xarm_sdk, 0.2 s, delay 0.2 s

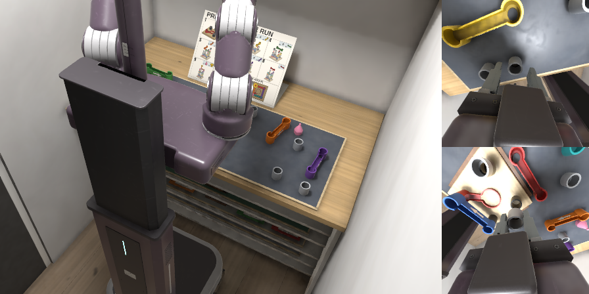R 383 -58 138, -1 0 -100, 88 -47 -1, 33. L 280 283 68, 0 -1 -100, -45 -89 1, 56. Base. Camera -678 -491 1111, 64 27 -72, 45 -89 6
right.set_servo_cartesian([382.8, -57.7, 138.0, -179.7, 0.5, 61.9])
right.set_gripper_position(298)
left.set_servo_cartesian([279.8, 283.0, 68.2, 179.4, -0.3, -26.7])
left.set_gripper_position(505)
base.move(0.0, 0.0, 0.0)

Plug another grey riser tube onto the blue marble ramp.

right.set_servo_cartesian([383.3, -58.4, 137.7, -179.6, 0.4, 61.9])
right.set_gripper_position(211)
left.set_servo_cartesian([279.1, 283.6, 65.8, 179.8, 0.0, -26.7])
base.move(0.2, 0.0, 0.0)
